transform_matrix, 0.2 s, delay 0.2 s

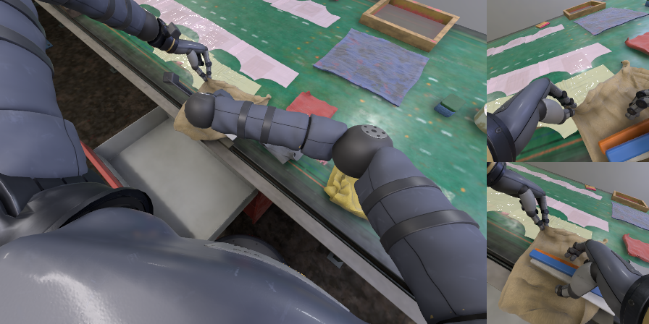R 473 274 868, 14 39 -91, 97 -23 5, 64, tips 15 7 124, 24 86 125, 6 86 126, -10 40 66, -21 39 60. L 601 360 882, -12 -36 -93, -95 31 1, 0, tips 15 -39 125, 25 -48 125, 8 -50 126, -10 -43 56, -22 -42 51. Base. Head 22 62. Camera 110 24 1347, 43 18 -88, 38 -93 0
right matrix: 0.196 0.971 0.136 0.473 0.893 -0.234 0.385 0.274 0.406 0.046 -0.913 0.868; gripper: 0.064; thumb: 0.015 0.007 0.124; index: 0.024 0.086 0.125; middle: 0.006 0.086 0.126; ring: -0.010 0.040 0.066; little: -0.021 0.039 0.060
left matrix: -0.283 -0.951 -0.121 0.601 -0.882 0.308 -0.356 0.360 0.376 0.006 -0.927 0.882; gripper: 0.000; thumb: 0.015 -0.039 0.125; index: 0.025 -0.048 0.125; middle: 0.008 -0.050 0.126; ring: -0.010 -0.043 0.056; little: -0.022 -0.042 0.051
base: 0.000 0.000 0.000
head: 0.386 1.083

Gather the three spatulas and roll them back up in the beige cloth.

right matrix: 0.196 0.971 0.136 0.475 0.893 -0.235 0.385 0.273 0.406 0.046 -0.913 0.869; gripper: 0.043; thumb: 0.015 0.019 0.124; index: 0.024 0.073 0.125; middle: 0.006 0.074 0.126; little: -0.022 0.039 0.059
left thumb: 0.017 -0.061 0.116; index: 0.020 -0.038 0.120; middle: 0.005 -0.038 0.120; ring: -0.010 -0.044 0.055; little: -0.021 -0.041 0.052
